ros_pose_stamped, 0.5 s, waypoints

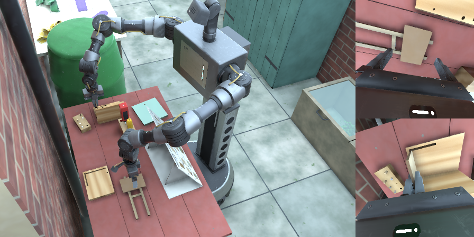R 536 -379 99, 1 2 -100, -97 23 0, 4. L 603 153 79, 0 0 -100, -26 -97 0, 110. Base. Camera 990 997 1576, -40 -52 -75, -81 58 4
right_pose: {position: {x: 0.5363, y: -0.3788, z: 0.0985}, orientation: {x: -0.621, y: 0.784, z: 0.007, w: 0.010}}
right_gripper: {position: 0.0041}
left_pose: {position: {x: 0.6034, y: 0.1531, z: 0.0791}, orientation: {x: -0.991, y: 0.132, z: 0.000, w: 0.001}}
left_gripper: {position: 0.1100}
base: {forward: 0.0000, left: 0.0000, turn_left: 0.000}

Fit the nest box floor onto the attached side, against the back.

right_pose: {position: {x: 0.5383, y: -0.3725, z: 0.0969}, orientation: {x: -0.621, y: 0.784, z: 0.005, w: 0.002}}
right_gripper: {position: 0.0008}
left_pose: {position: {x: 0.6038, y: 0.1536, z: 0.0790}, orientation: {x: -0.991, y: 0.132, z: 0.000, w: 0.001}}
